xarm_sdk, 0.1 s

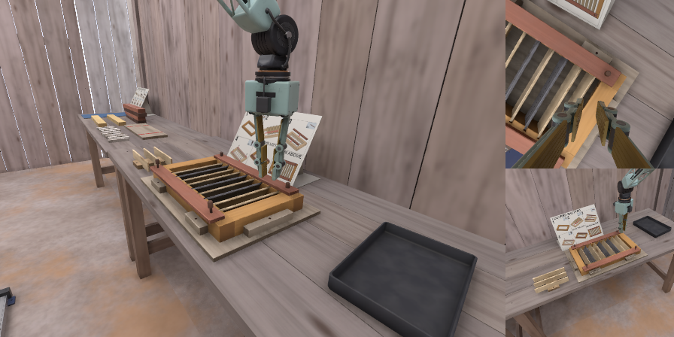R 986 -66 137, 2 1 -100, 42 -91 0, 28. Camera 526 -575 388, 58 74 -34, 79 -61 3
arm.set_servo_cartesian([985.7, -66.1, 137.4, 179.9, -1.5, 24.6])
arm.set_gripper_position(134)

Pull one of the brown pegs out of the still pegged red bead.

arm.set_servo_cartesian([1013.9, -65.3, 137.4, 179.8, -2.6, 15.1])
